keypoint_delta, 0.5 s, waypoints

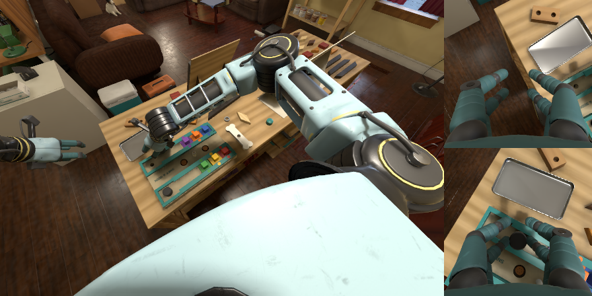R -254 500 284, -46 87 20, 39 0 92, 22, tips 19 -19 131, 19 19 131, -19 21 131, -19 -21 131. L -494 440 226, -7 90 42, 99 0 17, 32, tips 19 24 131, 19 -23 131, -19 -24 131, -19 24 131. Base. Camera 606, 0 88 48, 100 0 0

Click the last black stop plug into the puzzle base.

R451525461501500496493500489t500499500i500500500m500471486r500529486 L500500500505501500496501499t500500500i500500500m500499500r500501500 B500500500
